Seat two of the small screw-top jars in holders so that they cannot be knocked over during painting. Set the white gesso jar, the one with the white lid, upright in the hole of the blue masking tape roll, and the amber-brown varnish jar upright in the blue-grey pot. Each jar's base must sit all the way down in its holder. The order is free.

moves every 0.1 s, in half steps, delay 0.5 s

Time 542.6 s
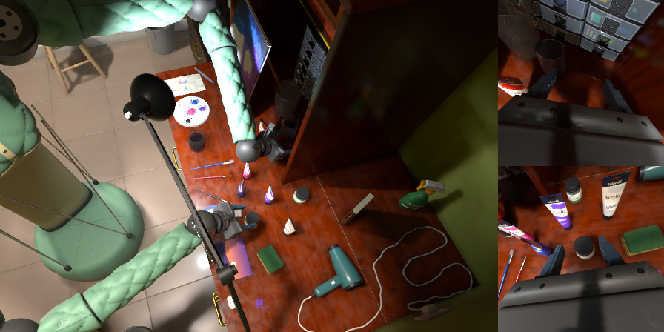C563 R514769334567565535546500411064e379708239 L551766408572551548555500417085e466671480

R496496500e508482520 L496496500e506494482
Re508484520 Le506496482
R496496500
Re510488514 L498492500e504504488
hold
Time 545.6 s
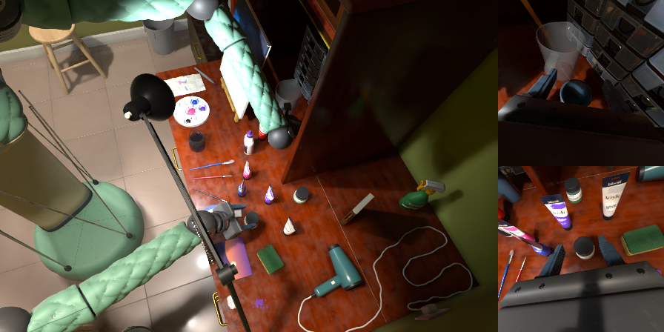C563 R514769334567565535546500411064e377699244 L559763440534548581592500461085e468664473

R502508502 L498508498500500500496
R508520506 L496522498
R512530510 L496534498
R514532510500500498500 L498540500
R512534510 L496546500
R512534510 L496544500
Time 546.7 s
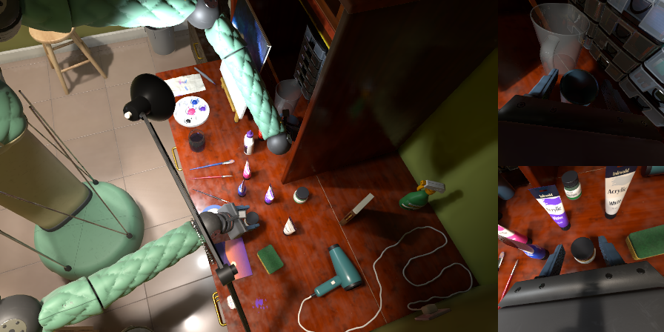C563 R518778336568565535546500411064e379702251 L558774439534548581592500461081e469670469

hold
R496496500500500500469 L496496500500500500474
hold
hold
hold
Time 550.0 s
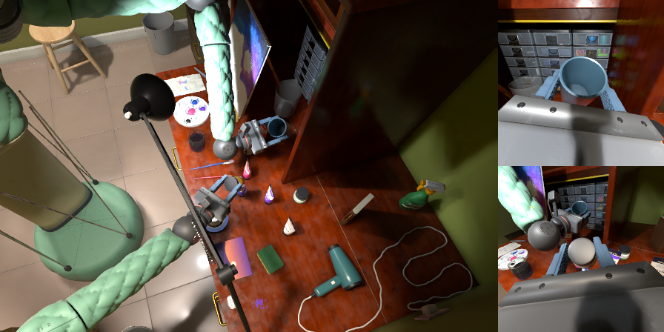C563 R499740355559509580580484443047e382681233 L542742409593492536537524410069e467659478

R462474508506488472500 L458488454532520498500
R466476502504488472500 L460488454534518498500e508500488
R472476496504490472500 L460488450534516498500e510498486
R478478490504490472500 L462486448534516500500e510500484
R488478478504490470500e518490514 L460488442534516500500
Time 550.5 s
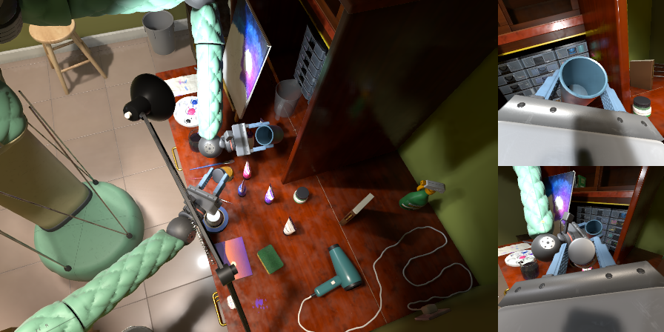C563 R488734360548491588582467452047e380682232 L532740399598482513520548414069e466659479

R502478468504492470500e528474518 L462486442534514500500
R518484474502494474500 L466486444532512500500
R528492488502494480500 L472488450526508500500
R530500502502496486500 L476490460520506500500
R526502512 L482490468516506500500
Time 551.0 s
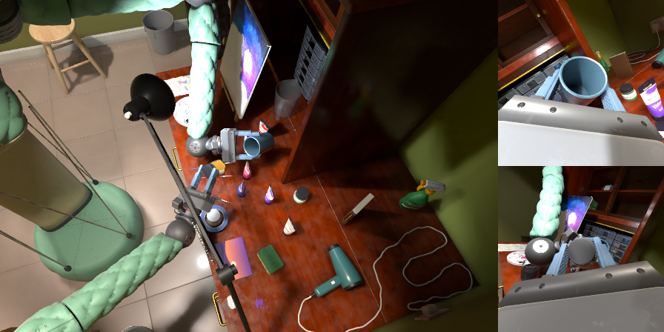C563 R481729360536478591576450458047e379683232 L522739388598481493508570429069e467657479

R516502514500502498500 L488490480512504500500
R508498510 L492490488
L494492494502500498500
hold
hold
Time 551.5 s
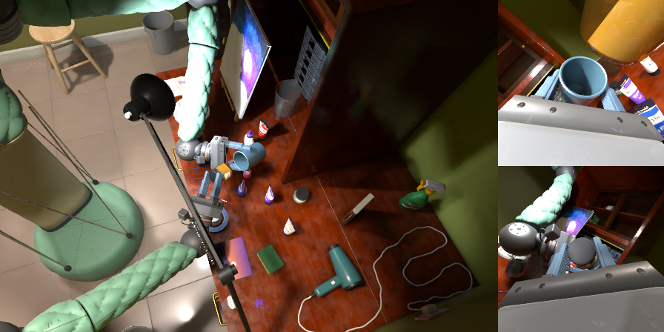C563 R486726355522469592565434462047e386679238 L513737372597488477500588452069e469657476

hold
R504500506
R510502510500498498500
R516504516
R520506520
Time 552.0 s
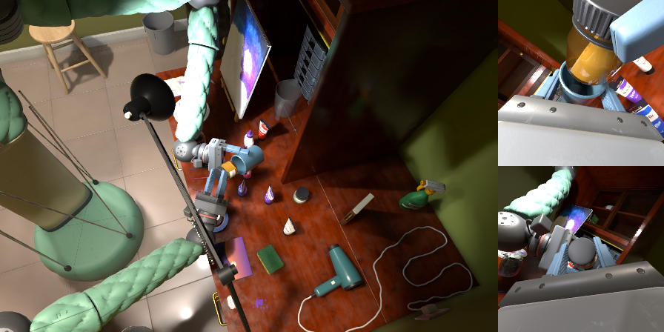C563 R489727357523469592564434461047e387680241 L511736369596489475499590457069e469657475

R520506522 L496494500502500498500
R518506522
R518506520
R518506520 L498494498
R516504516
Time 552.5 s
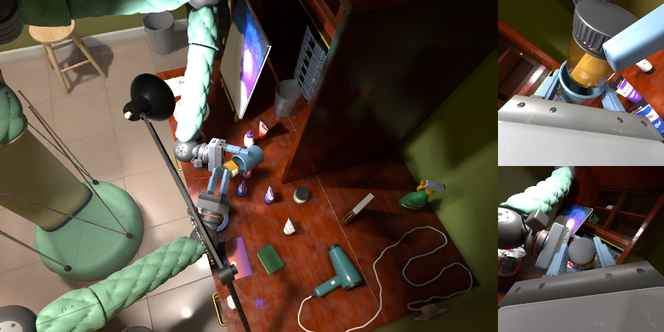C563 R491728359522469592564433462047e389681245 L512736369596489475499590457069e469657475

R510500512
R504498508
R500498504
hold
hold
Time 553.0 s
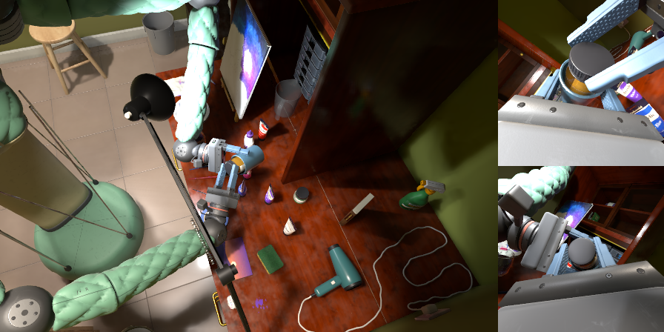C563 R498731365522469592564433462047e393683254 L511736369596489475499590457069e469657475

R498496500500500500518
hold
hold
hold
hold
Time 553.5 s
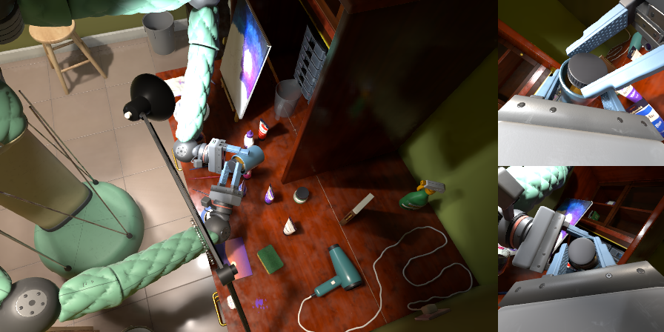C563 R500732367522469592564433462047e394684257 L512736369596489475499590457069e469657475

R494494496 L496494500500500498500
R492494494
R490492492502502500500
R486490490 L498494500500500498500
R484490488 L508494508494498496500
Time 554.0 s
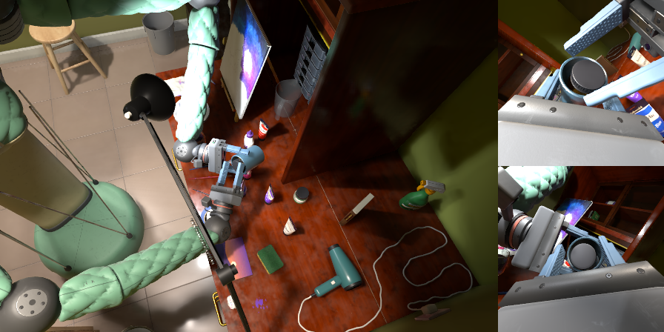C563 R500732367522469592564433462065e395684257 L512736369596489475499591457069e469657475

R486488486 L518494518486496496500
R486488488 L530496528478494496500
R486488486498500500540 L538498536472490496500
R486488484500500500540 L540500542468488498500
R488486484500498498539 L538500540468488498500e504508490
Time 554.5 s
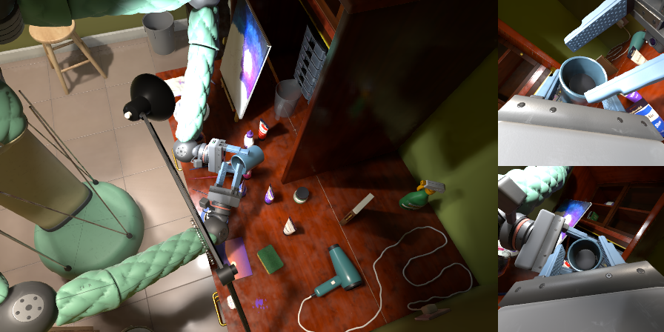C563 R498731365523468592564434461065e393684255 L512737369596489475499590457069e469657475

R488486484 L538500542468488496500e506510486
R488484484500500500500 L536500540470486496500
R488486484 L532502540470484498500
R490484486 L530502540470484500500
R490484486 L530504540470484500500
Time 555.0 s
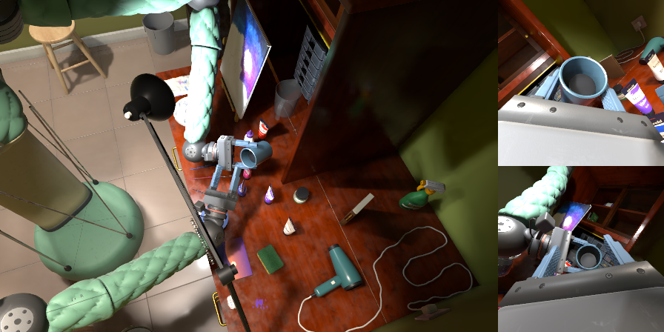C563 R496729362523468592564434461093e391682249 L520737377597483485504579439069e468658476

R490484484 L528502540472482498500
R492484482 L526504540472480500500
R492484484 L528506542472480500500
R492484486 L526506542472480500500
R492484486 L524506542472478502500e506508486
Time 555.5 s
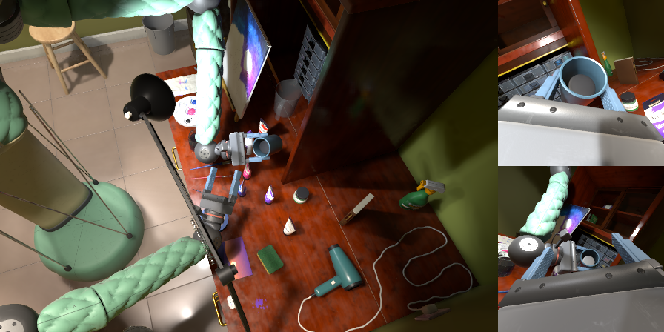C563 R493726357523468592564433461110e390679244 L531739389598481504514557419069e468660475

R492484484 L524506542470476502500
R492484484 L524506540472476502500
R492484484 L520510540474476504500
R494482484 L520510540474476504500
R494484484 L520510542476474506500
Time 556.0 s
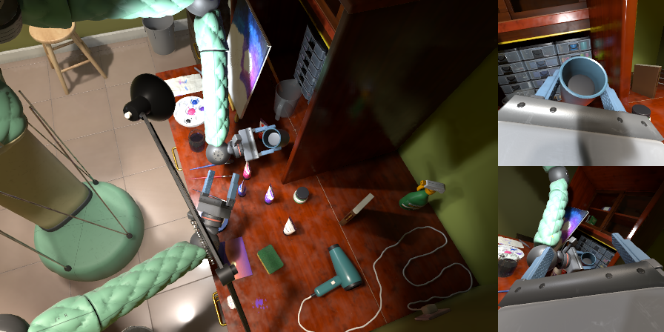C563 R492722353523468592564433461110e388677239 L539743400595485526529534411069e468663475

R494484486 L520510542476474506500
R494482486 L518510540476474506500
R494482484 L516514538478472508500
R494482484 L518516540480472508500
R494484484 L518516540480472508500
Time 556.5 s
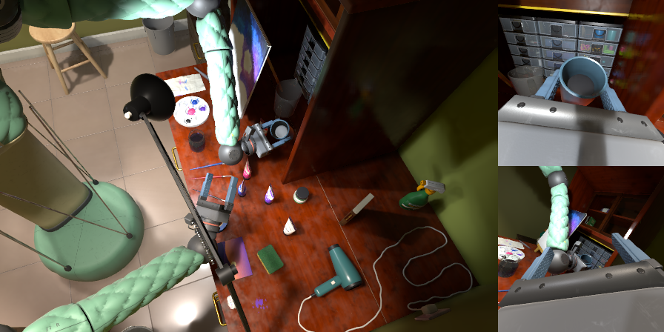C563 R491719349523468592564433461110e387674235 L546747411587499549549512413069e468663475

R496482484 L516518542480472510500
R494482486 L512522538480472512500
R494482486 L512528542480472512500e510512478
R496484484 L510534542482472512500
R496482484 L510546544484470512500
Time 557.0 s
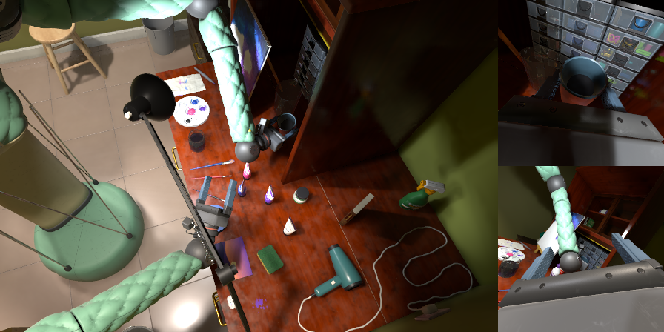C563 R490715345523468592564433461110e385671231 L552752422571519568569500428069e467664475

R496482484 L508556540486472512500
R496484486 L504560524492484508500
R496488490 L498556508496494504500
R496490494 L494542498
R496490494 L496528500
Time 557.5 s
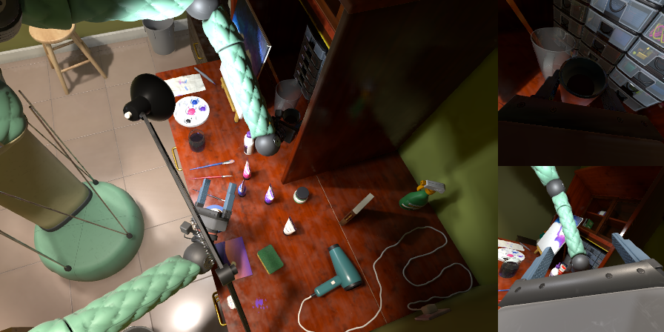C563 R490712341523468592564433461110e384668228 L557761434548539579586497449069e468665474

L498514498
L498504498
L496498498
hold
hold
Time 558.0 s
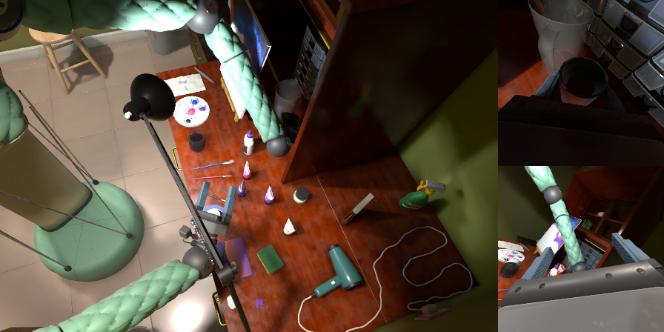C563 R490709338523468592564433461110e383666225 L558778440533548581593500462069e468673468

L498494500500500498500
hold
hold
hold
L496492500
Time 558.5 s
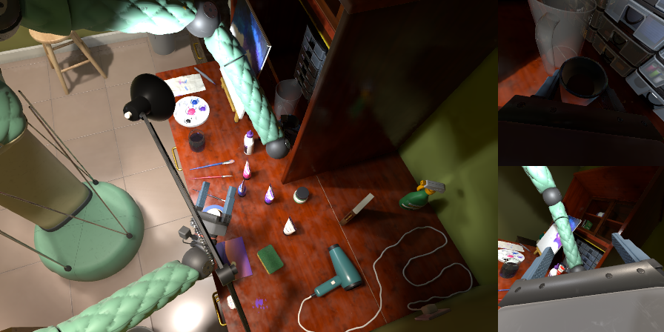C563 R490708337523468592564433461110e383665225 L558780440534548581592500462069e468675466

hold
hold
hold
L498496500500500500512
hold
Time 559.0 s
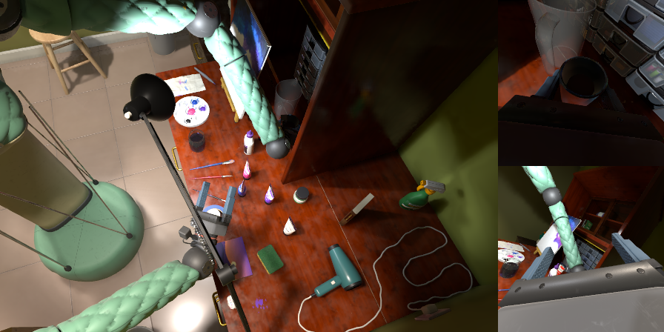C563 R490708337523468592564433461110e383665225 L558780440534548581592500462069e468675466

hold
hold
L496494498
L496482498500502502500
L496466496500504502500
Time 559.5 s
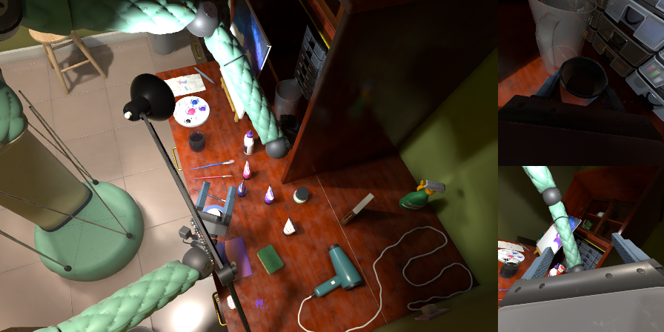C563 R490708337523468592564433461110e383665225 L558780440534548581592499462069e468675467

L496444492500504500500
L492426486500506500500
L488412478500510500500
L482404470500514500500
L480412466500516500500
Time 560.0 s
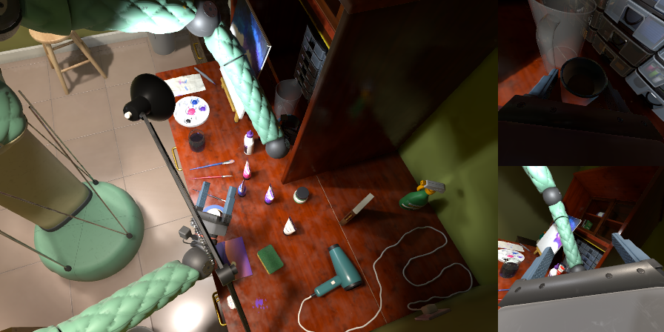C563 R490708337523468592564433461110e383665225 L558779439534548581592500461081e468674467

L482428466502516500529
L484446470502514500500
L488460478500510500500
L490474484500506500500
L494482492
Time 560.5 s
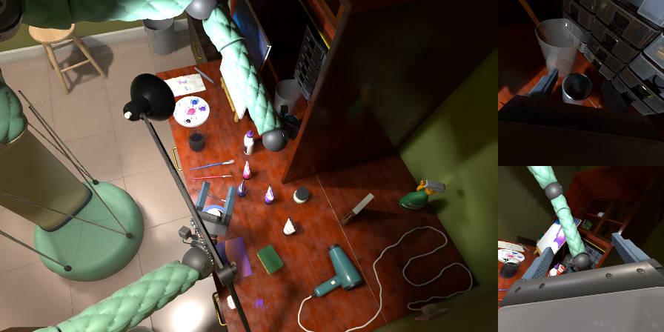C563 R490708337523468592564433461110e383665225 L556760434541549577589500454081e467663476

L496490496
hold
L496496500
hold
hold
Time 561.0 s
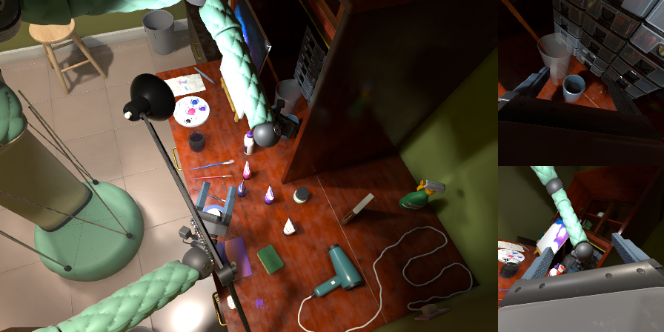C563 R490708337523468592564433462110e383665226 L553747427549549572583501444110e466657481

hold
hold
hold
hold
hold
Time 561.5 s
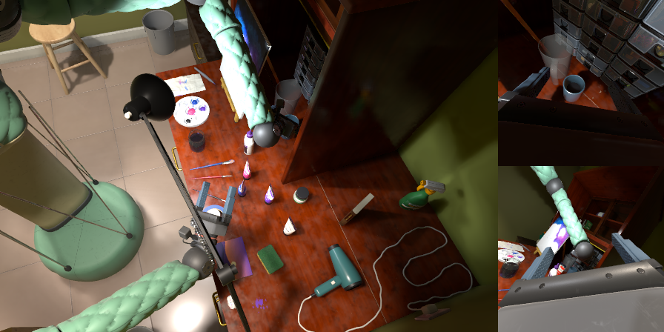C563 R490708337523468592564433461110e383665225 L552746427549548573583501444110e466657481

hold
hold
hold
hold
hold
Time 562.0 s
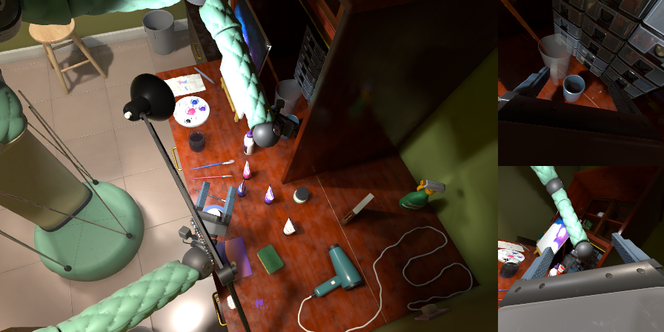C563 R490708337523468592564433461110e383665225 L552746427549548573583501444110e466657481

hold
hold
hold
hold
hold
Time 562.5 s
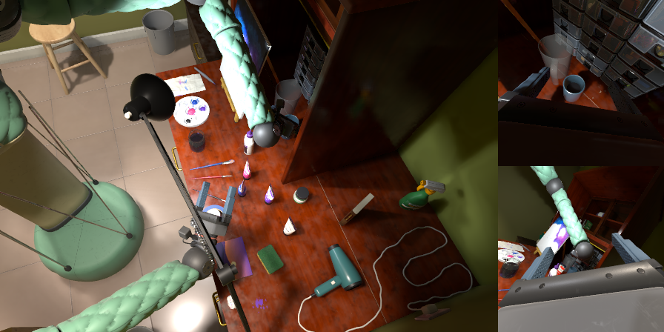C563 R490708337523468592564433461110e383665225 L552746427549548573583501444110e466657481

done
